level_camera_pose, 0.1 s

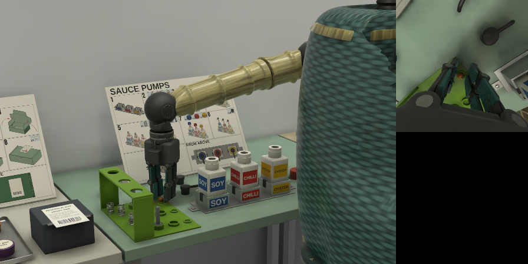R -99 631 1648, 0 100 1, 90 0 -44, 25. Camera 660, 0 27 96, 100 1 0
R475658662500600501590500456025

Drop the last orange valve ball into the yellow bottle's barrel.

R475659662500600501590500456025
